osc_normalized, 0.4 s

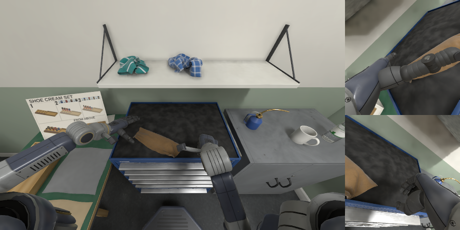R 382 -130 1036, 12 2 -99, 96 -27 11, 26, tips 15 26 125, 21 67 125, 4 67 125, -13 68 122, -27 70 109. L 474 242 1025, 12 -12 -99, -90 41 -16, 96, tips 122 -1 32, 27 -144 97, 4 -153 102, -18 -145 97, -40 -123 85. Base. Head 0 46. Camera 114 2 1549, 70 0 -72, 0 -100 0

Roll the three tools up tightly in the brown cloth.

[0.000, 0.000, 0.000, 0.000, 0.000, 0.000, 0.45, 0.000, 0.000, 0.000, 0.000, 0.000, 0.000, 0.000, 0.000, 0.000, 0.000, 0.000, 0.000, 0.000, 0.000, 0.000, -0.131, -0.268, -0.036, -0.051, -0.086, -0.025, -1.00, 0.000, 0.000, 0.000, 0.000, 0.000, 0.000, 0.000, 0.000, 0.000, 0.000, 0.000, 0.000, 0.000, 0.000, 0.000, 0.000, 0.000, 0.000, 0.000, 0.000]
